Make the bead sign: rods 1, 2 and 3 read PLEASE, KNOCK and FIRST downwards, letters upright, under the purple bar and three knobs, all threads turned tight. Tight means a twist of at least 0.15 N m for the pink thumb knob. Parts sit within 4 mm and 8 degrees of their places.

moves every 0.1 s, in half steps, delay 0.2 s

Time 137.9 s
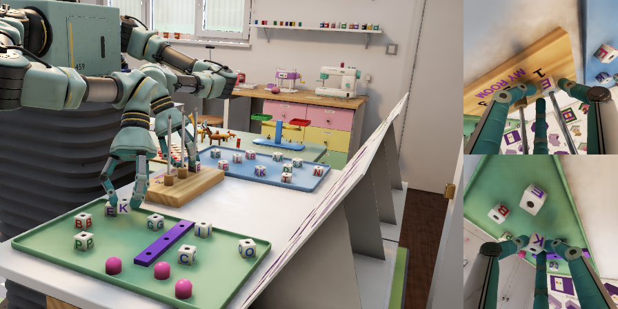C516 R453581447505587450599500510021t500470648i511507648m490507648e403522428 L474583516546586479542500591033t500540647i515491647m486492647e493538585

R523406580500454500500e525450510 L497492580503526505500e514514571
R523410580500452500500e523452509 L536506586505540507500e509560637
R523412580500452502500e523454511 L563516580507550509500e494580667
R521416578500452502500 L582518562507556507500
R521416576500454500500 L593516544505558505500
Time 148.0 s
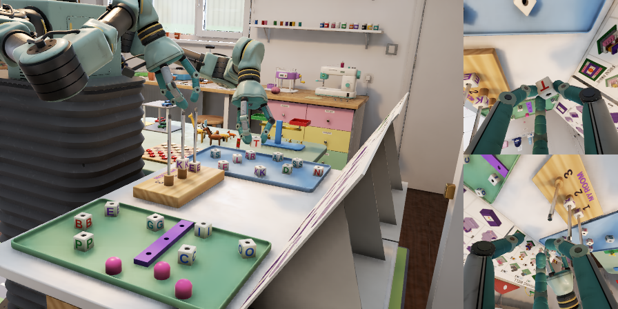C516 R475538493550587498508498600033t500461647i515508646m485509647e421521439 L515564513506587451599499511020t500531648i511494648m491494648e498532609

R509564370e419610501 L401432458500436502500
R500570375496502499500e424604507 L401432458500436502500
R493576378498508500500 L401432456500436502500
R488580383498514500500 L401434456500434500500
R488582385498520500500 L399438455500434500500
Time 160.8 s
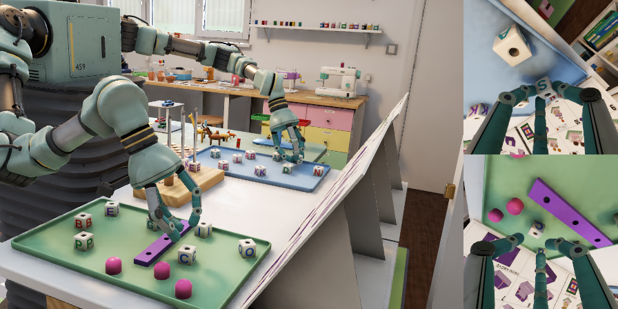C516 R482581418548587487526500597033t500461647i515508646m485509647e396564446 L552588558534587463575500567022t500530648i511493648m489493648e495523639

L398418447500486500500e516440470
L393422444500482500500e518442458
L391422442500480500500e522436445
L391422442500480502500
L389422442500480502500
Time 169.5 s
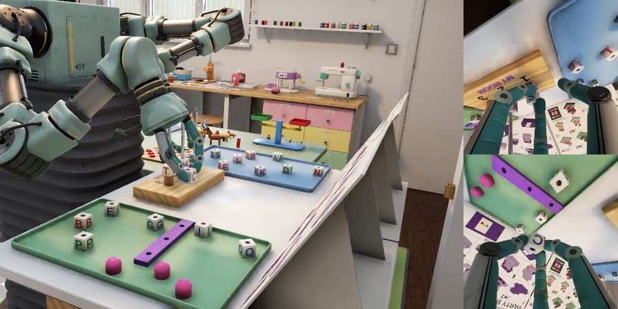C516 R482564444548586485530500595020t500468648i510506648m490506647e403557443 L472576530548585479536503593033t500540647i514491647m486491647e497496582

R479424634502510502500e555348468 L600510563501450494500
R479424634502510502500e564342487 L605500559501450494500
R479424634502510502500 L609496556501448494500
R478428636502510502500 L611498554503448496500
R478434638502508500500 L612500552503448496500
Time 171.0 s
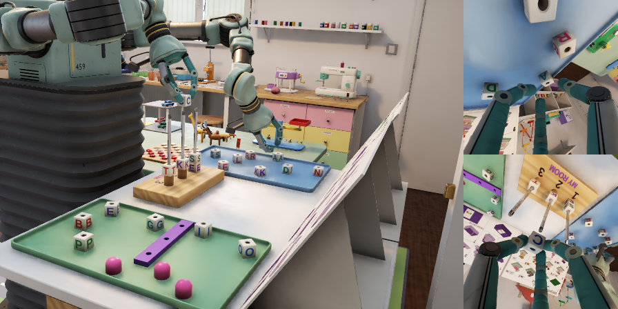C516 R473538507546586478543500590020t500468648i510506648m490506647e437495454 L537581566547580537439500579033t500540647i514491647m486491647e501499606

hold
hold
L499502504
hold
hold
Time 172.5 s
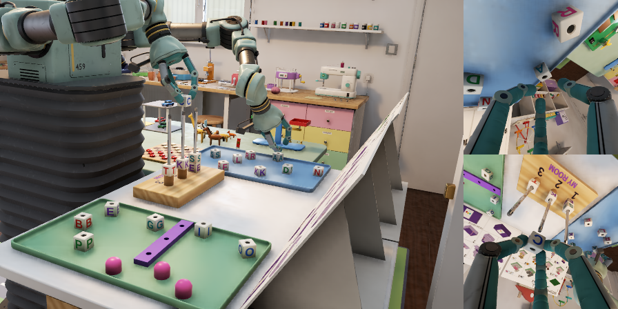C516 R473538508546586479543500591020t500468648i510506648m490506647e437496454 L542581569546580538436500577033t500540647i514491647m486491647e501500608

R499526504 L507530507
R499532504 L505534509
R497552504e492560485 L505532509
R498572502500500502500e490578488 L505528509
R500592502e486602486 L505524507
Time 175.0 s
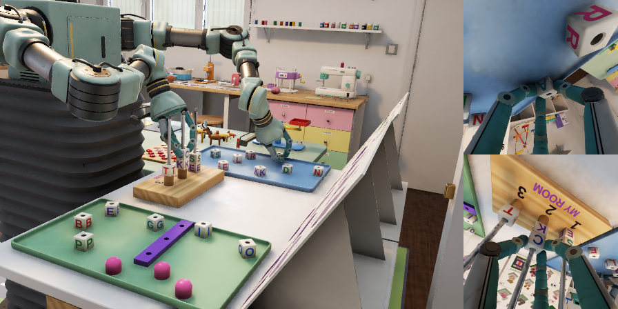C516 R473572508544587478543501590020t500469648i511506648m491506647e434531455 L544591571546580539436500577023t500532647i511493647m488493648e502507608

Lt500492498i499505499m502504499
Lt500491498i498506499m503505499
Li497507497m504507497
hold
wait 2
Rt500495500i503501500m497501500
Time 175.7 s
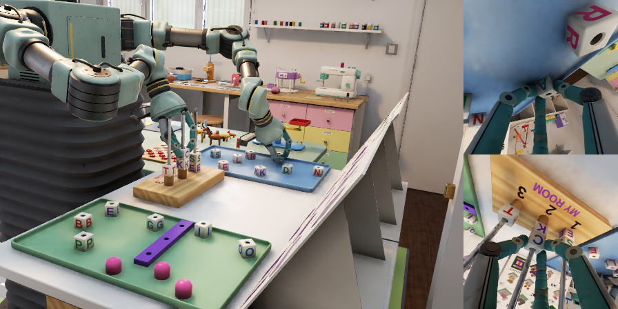C516 R473572508544587478543501590020t500469648i511506648m491506647e434531455 L544591571546580539436500577020t500531648i510494648m490494648e502507608

Rt500496499
hold
Rt500496499i503502500m498502500
Rt500493500m497502500
Rt500494500i501501500
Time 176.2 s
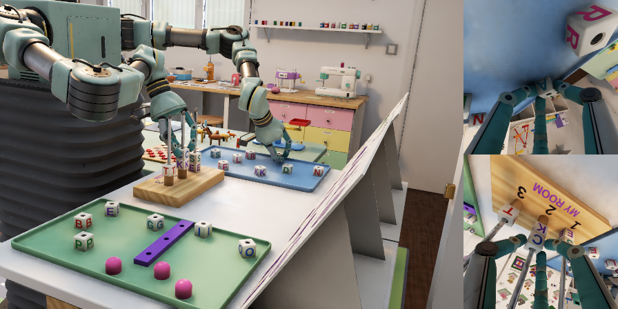C516 R473572508544587478543501591026t500465647i513507647m489507647e434531455 L544591571546580539436500577020t500531648i510494648m490494648e502507607

Rt500498500m497500500
Ri500500499
hold
Rt500501500
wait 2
R499500506 L500488502
R499498508 L496470499
R490490513 L487440492
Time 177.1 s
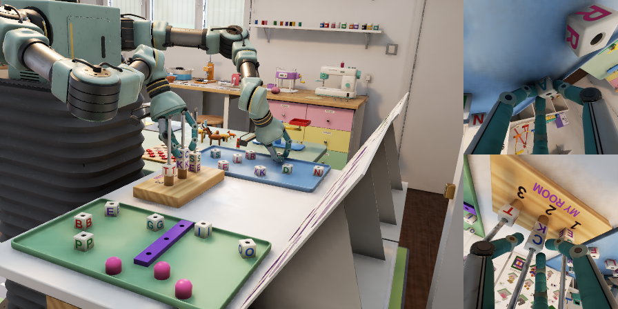C516 R473572508544587478543501590033t500460647i515508646m485508647e434531455 L544591571546580539436500577020t500531648i510494648m490494648e502507607

R476482515 L473418480500504500500
R449474515 L449410462500516500500
R428474506500506500500 L428414449500528500500
R417492484503530507500e497430479 L415422441500538500500
R421514462508560513500e488440472 L412428437500544500500
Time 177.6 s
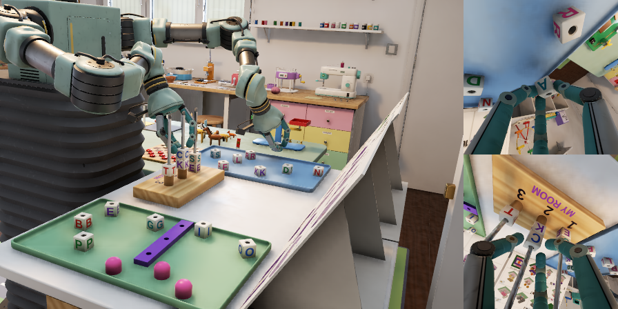C516 R470570509544587479543501591033t500460647i515508646m485508647e436526455 L541580568547580537437500578020t500532648i510494648m491494648e501499608

R430530450514586518500e479454465 L412432437500548500500
R441534447518602519500e471468462 L412432435500548500500
R449532448520610517500e459482448 L414432437500550500500
R453530447522612513500 L414432437500548500500
R456528441525614510500 L412432437500550500500e483450461
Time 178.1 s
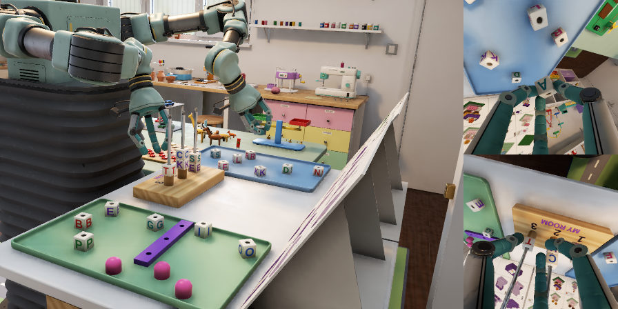C516 R456571504531591471568500573033t500460647i515508646m485508647e437513453 L526566556555580524460500591020t500532648i510494648m491494648e499487606

R461526436525614506500 L412432437500550500500e482452459
R468522431524614501500 L412432437500550500500e480454457
R474518428523612497500 L414432437500550500500e478452456
R481514424519612493500 L414432437500548500500e476454454
R487510421518612490500 L412434437500548500500
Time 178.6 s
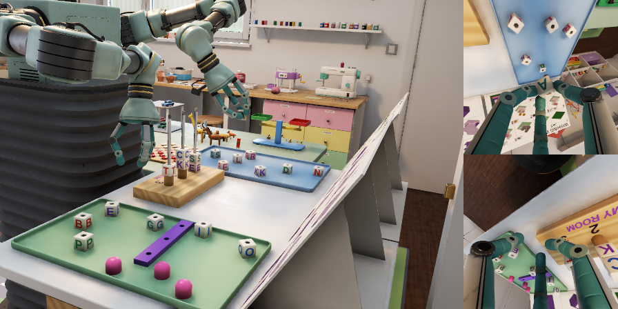C516 R446577490499597476600501497033t500460647i515508646m485508647e425513441 L508551541560580502496500600020t500532648i510494648m491494648e496477601

R493506420514612490500 L410438435500548500500
R495504421512612488500 L409444432500548500500
R499502419510612487500 L407458430500542500500
R499502419506612485500 L409474430500532500500
R498502415504608486500e394504465 L427500447500520500500
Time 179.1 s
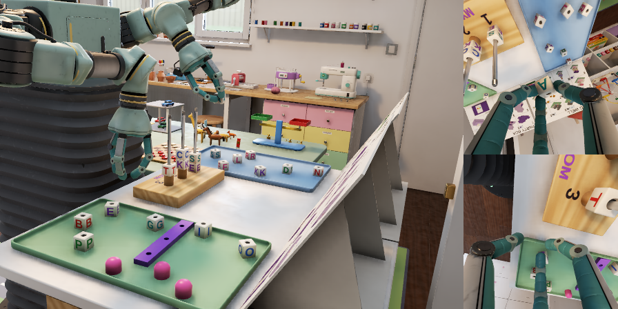C516 R443579476492599491575500434033t500460647i515508646m485508647e405513428 L492539528559580485525500597020t500532648i510494648m491494648e492468595

R496504415502600486500 L452520467
R493506424501574490500 L476524486
R494508441501544494500
R495506465500520498500 L498508502
hold
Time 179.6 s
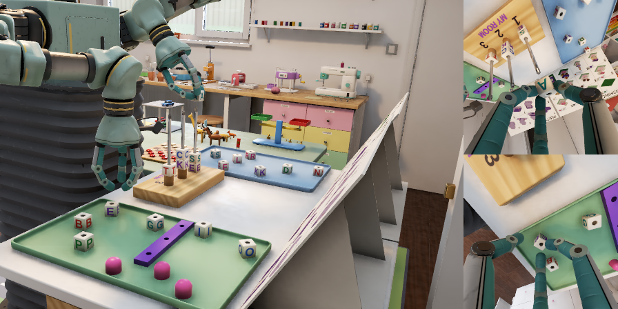C516 R443580458499600500506500400033t500460647i515508646m485508647e388512421 L477537516555580475542499591020t500532648i510494648m491494648e488466583

hold
hold
hold
R498504502 L500510502e499512478
R498508502498498500500 L498518502
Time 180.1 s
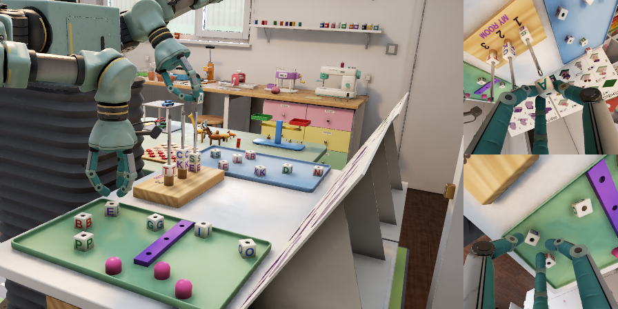C516 R443580453500600500497500400033t500460647i515508646m485508647e384513420 L477538516555580475542500591020t500532648i510494648m491494648e488466583

R496516499498496500500 L498524502
R494524499500494500500 L498524502
R492530499500494500500 L499528504
R490532501500494500500 L499534504
R492530501 L499552504502498498500
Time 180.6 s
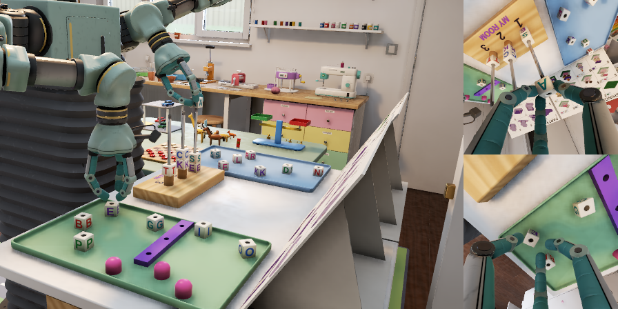C516 R442582453500600500499500400033t500460647i515508646m485508647e383514421 L477541515555580475542500591020t500532648i510494648m491494648e489469581

R492528503 L499572504m502505498
R493522503 L500592502
R493520503 L500604502m502504498e509586451
R493516503 L497610504
R495512503 L497606504m501503499
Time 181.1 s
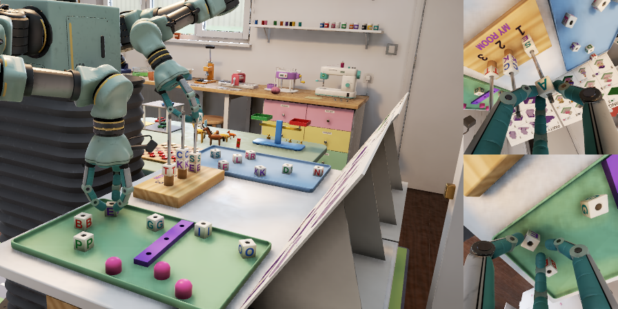C516 R441588452500600500501500400033t500460647i515508646m485508647e382517421 L477553516556580476541498591020t500532648i510494647m491494648e490476577

L497584504
R497504504 L497560504
L500534502
hold
hold
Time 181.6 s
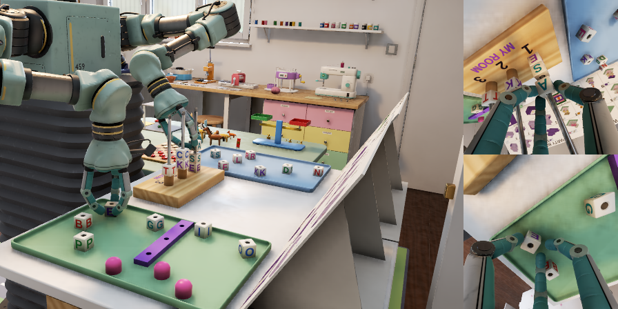C516 R440590452500600500502500400033t500460647i515508646m485508647e381518421 L477570516556580476541498591020t500532648i510494647m491494648e493491572

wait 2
Rt500505500i497499500m503499500
hold
Rt500505500
Rt500505500i498498500m502498500
Rt500505500i498498500m502498500
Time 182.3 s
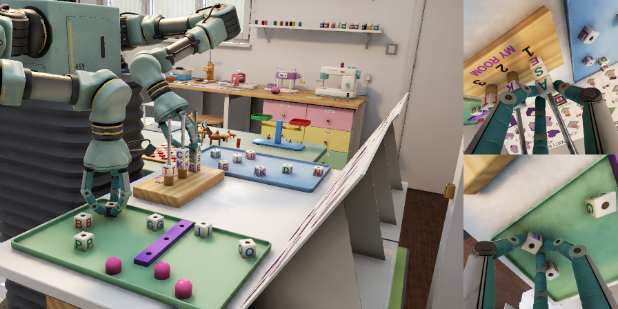C516 R440590452500600500502500400030t500463647i514508647m486508647e381518421 L477572516556580476541498591020t500532648i510494647m491494648e493493572

Rt500505500i498498500m502498500
Rt500505500i498498500m502498500
Rt500505500
Rt500506499i498497500m502497500
Rt500508498
Rt500509498i498496500m503496499
Rt500509497i497495498m504494497
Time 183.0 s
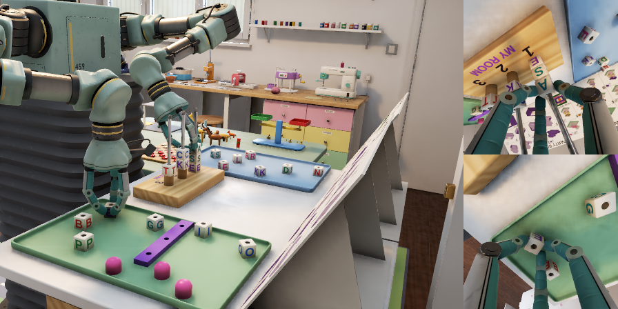C516 R440590452500600500502500400022t500468648i511507648m489507648e381518421 L477572516556580476541498591020t500532648i510494647m491494648e493493572

hold
hold
Lt500505500i503499500m497499500
Lt500504499
Li503499500
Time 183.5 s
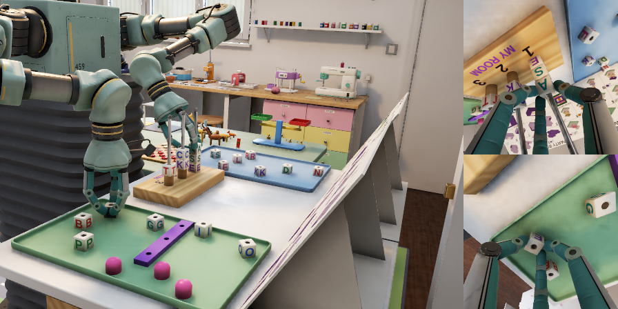C516 R440590452500600500502500400020t500469648i510506648m490506648e381518421 L477572516556580476541498591020t500532648i510494647m491494648e493493572

Lt500504499i503498500m497498500
Lt500506500
Lt500505500m498499500
Lt500502500
Lt500499499m499500499
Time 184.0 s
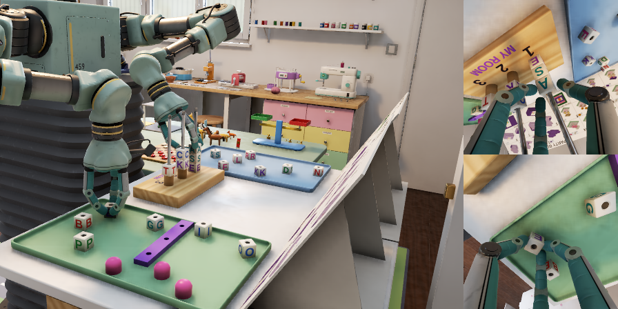C516 R440590452500600500502500400020t500469648i510506648m490506648e381518421 L477572515556580476541498591031t500540647i514492647m487492647e493493572

hold
hold
Li501499499
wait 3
R499484504 L498500502
R501462506 L496498501
R510428518500498500500 L487486504
R518402531500494500500 L476470511
R529386549500480500500 L462446525
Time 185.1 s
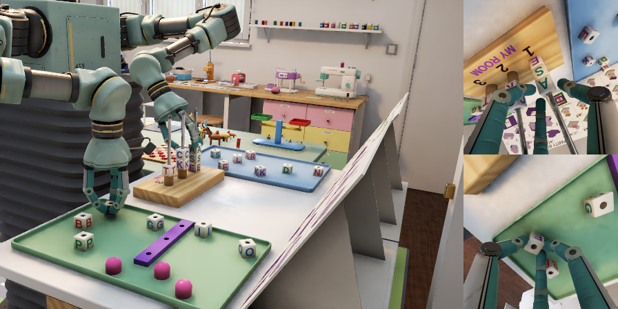C516 R440588452500600500502500400020t500469647i510506648m490506648e381517420 L477572515556580476541498591033t500539646i515491646m486492646e493493571

R538382562500466500500 L454432542500496500500
R542382571500456500500 L465450564500482502500
R544384573500450500500 L484482583501468504500e476446486
R544384573500448500500 L505514590501456506500e487474492
R546386573500446500500 L517530589501450506500e496492497
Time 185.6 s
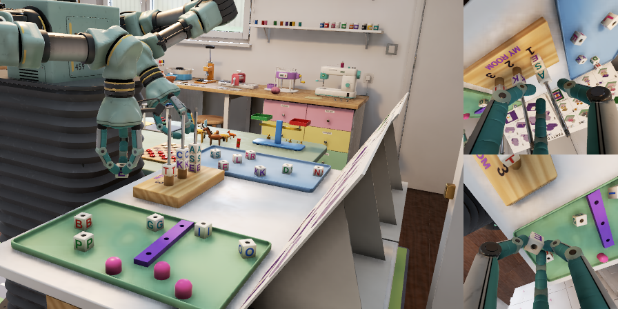C516 R445570459500600500513500401020t500469647i510506648m490506648e390505422 L471563519556580476541499591033t500539646i515491646m486492646e489481570

R547390578500446502500 L526536585501446506500e502500502
R549396582500446502500 L529538583501446506500e507506509
R554406591500448500500 L533538579499446506500e512510518
R560420600500448500500 L535538578499446506500e517514525
R567442609500448500500 L540538576499446506500
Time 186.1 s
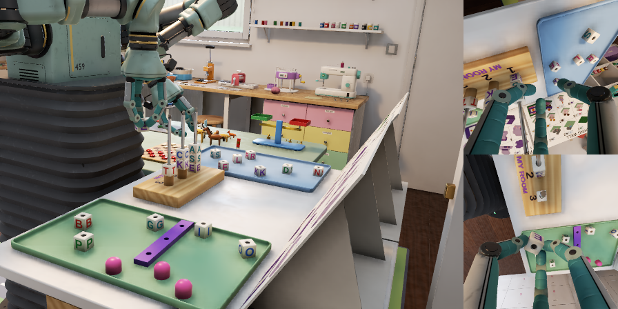C516 R455545475500600500550500413020t500469647i510506648m490506648e406491429 L473566537557582496508499600033t500539646i515491646m486492646e489479572

R572462615500448500500e593488572 L544536577499448506500
R574478618500448500500e594504578 L546538575497448506500
R575490622500448500500e591516582 L546538575497448506500
R575498622500454500500e587518587 L548538576497448506500
R572506617500462498500e579524586 L548538576497450506500
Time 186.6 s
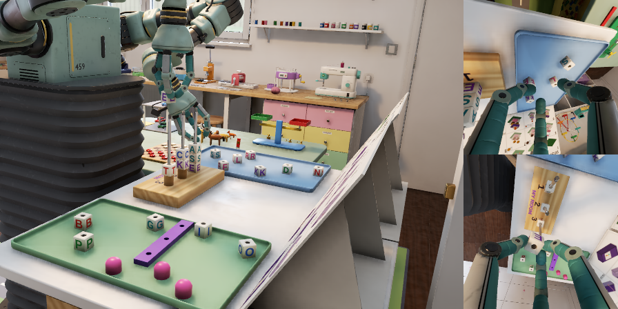C516 R468533495500600500577500437020t500469647i510506648m490506648e425483445 L481573553551585515472500596033t500539646i515491646m486492646e494482582

R555520593500476498500e556530563 L543534569497462504500
R536530562 L534530559
R518528533 L521518539498490502500
L511510520500496500500
L503504508
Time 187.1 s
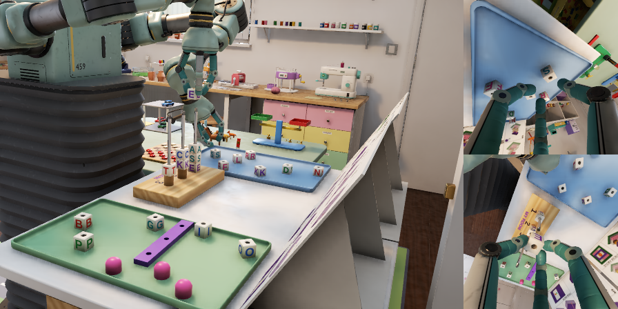C516 R481535516500600500590500457020t500469647i510506648m490506648e441487462 L489580567542587528445500583033t500539646i515491646m486492646e499488597

hold
hold
hold
hold
hold
R499510504 L499506504
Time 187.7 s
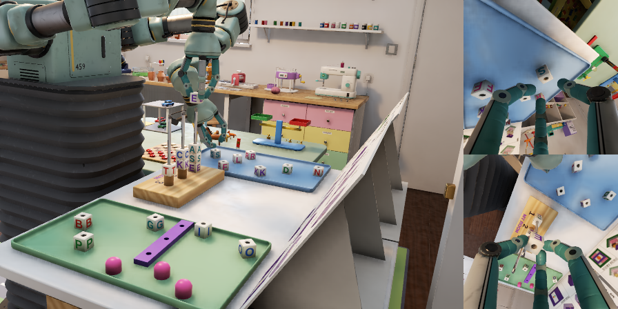C516 R482537517500600500590500457020t500469647i510506648m490506648e442489463 L491581569541587529443500582033t500539646i515491646m486492646e499489600

R497518504 L501510504
R497524504 L503518507
R499526504 L505526507498502500500
R499530504 L507530509e503532494
R499538504 L507534509e506538501
R499560504498500500500 L507532509e504544501
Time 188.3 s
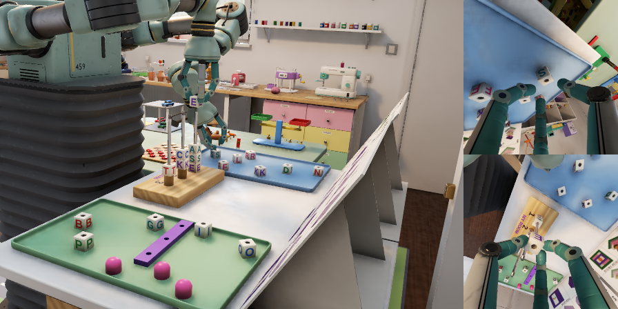C516 R482540517500600500590500457020t500469647i510506648m490506648e443491463 L491583569541587528444500583033t500539646i515491646m486492646e500490600

R500580502 L507530507500500500500e506538503
R500600502 L505524507e504532501
R498604502 L505520505
R498588502 L503516505
R497566504 L501514504
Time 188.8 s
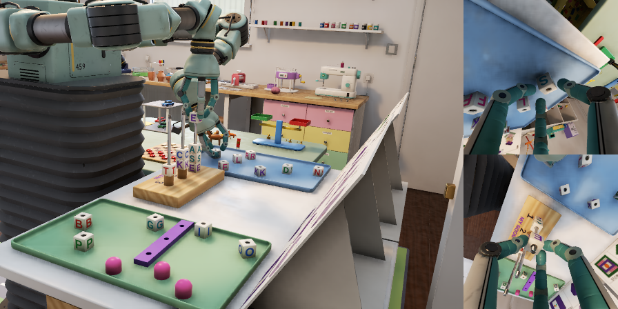C516 R482552517500600499590499457020t500469647i510506648m490506648e443500463 L493589570541587528444500583033t500539646i515491646m486492646e501499603

R499538504 L501510504
hold
hold
hold
hold
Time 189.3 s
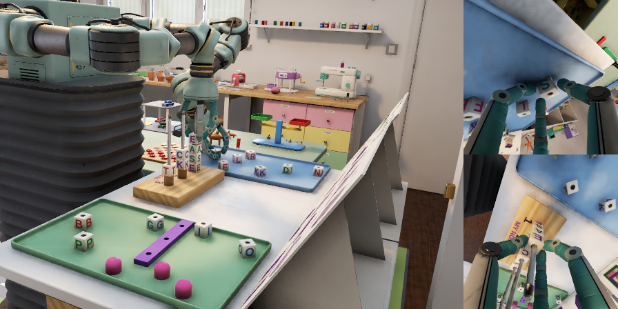C516 R482564517500600499590499457020t500469647i510506648m490506648e443510462 L493591571542587528444500583033t500539646i515491646m486492646e501501604

Lt500496501i497502500m503502500
hold
Lt500495500
Lt500494500i497501500m503501500
Lt500494500i497501500m503501500
Lt500495500i497502500m503502500
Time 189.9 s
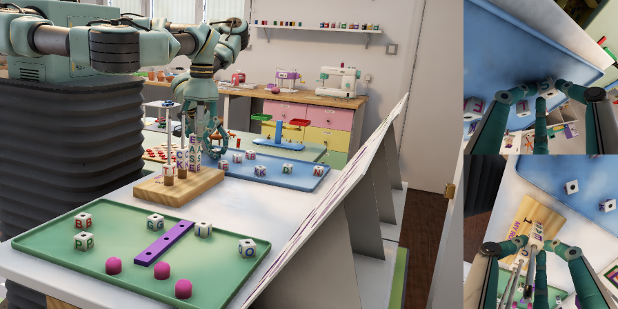C516 R482564517500600499590499457020t500469647i510506648m490506648e443510462 L493591571542587528444500583027t500535647i513493646m488493647e501501604

Lt500494499
Lt500493499i499503500m501504500
Lt500492498i499504500m501505500
Lt500491498i499505500m501506499
Li499506500m503507498
Lt500490497i498506498m503507497
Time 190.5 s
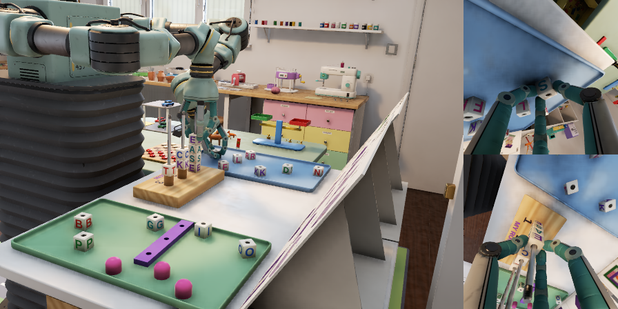C516 R482564517500600499590499457020t500469647i510506648m490506648e443510462 L493591571542587528444500583022t500531648i511493647m490493648e501501604

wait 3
Rt500494500i503501500m497501500
hold
hold
Rt500494500i503502500m497502500
Rt500497500i502501500
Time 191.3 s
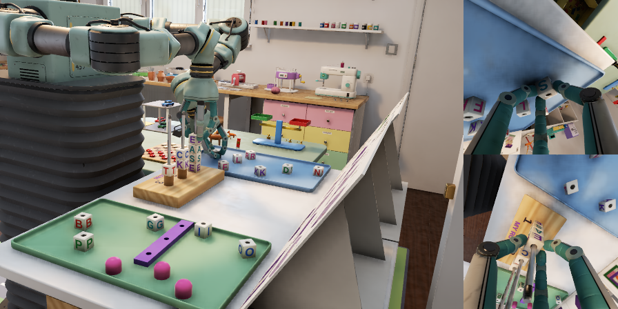C516 R482564517500600499590499457025t500465647i511507648m489507647e443510462 L493591571542587528444500583020t500531648i510493648m490494648e501501604

Ri501501500m499501500
Rm499500500
Rt500500499i501500499
Rm499500499
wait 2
Rm499500500
hold
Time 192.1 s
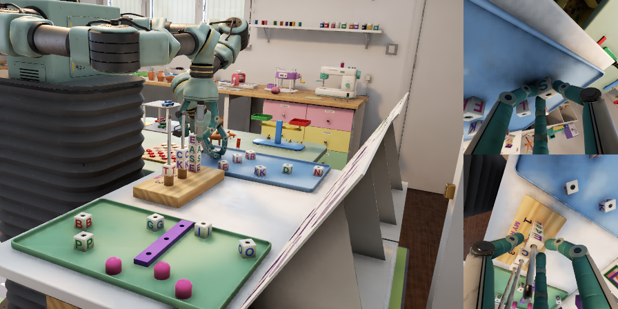C516 R482564517500600499590499457033t500460647i514508647m485509647e443510462 L493591571542587528444500583021t500531648i510493648m490494648e501501604

hold
R502500502
R502496500
R502482500e492496487
R502462502
R502428502
R500398502500496500500
R500374500496482501500e490400497
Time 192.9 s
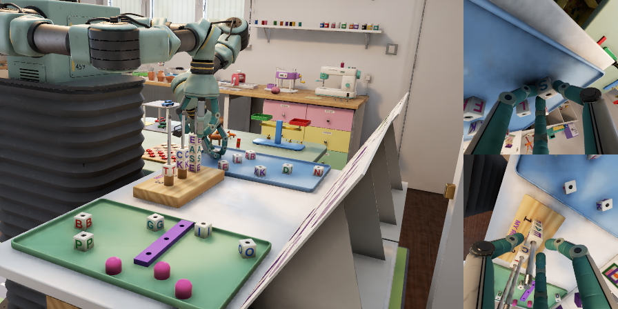C516 R482561517500600499590499457033t500461647i514508647m485508647e443509462 L493591571542587528444500583020t500531648i510493648m490494648e501501604

R497370490492464503500e488406498 L499500504
R498402457487442504500 L498486502
R496448419483426504500 L496466499
R494498386481414503500 L488438482500502500500
R492532372480408501500 L477416462500506500500
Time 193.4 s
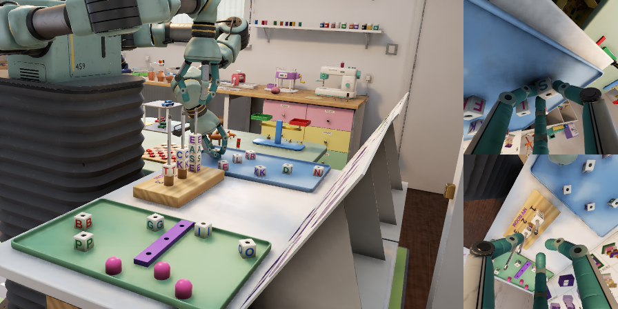C516 R482539514500600495597499476033t500460647i514508647m485508647e443492463 L493590571542587528444500583021t500531648i510493648m490494648e501501604

R495550368478408499500e438576410 L461410436500518500500
R499560368479406495500e434584414 L447414416500530500500
R508562372479406493500 L439422402500540500500
R516564373481406491500 L434426398500546500500e459438393
R526566378481408489500e420642440 L434428396500548500500e454444398
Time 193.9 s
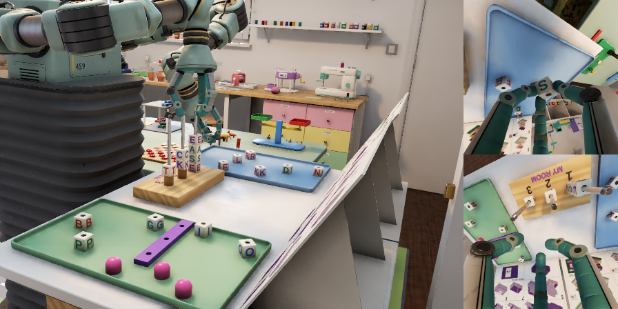C516 R482545488508598484593499537033t500460647i514508647m485508647e434500450 L487575560544587523453500588021t500531648i510493648m490494648e499487596

R533568382484410486500e419654458 L434430398500548500500e453450408
R540564389484414484500e424656479 L437432402500546500500e453452417
R543562395486418484500e433654501 L441436407500544500500e454458425
R543562399488420484500e443642516 L444438411500542500500e455464433
R542560403492422483500 L446440413500542500500e458470437
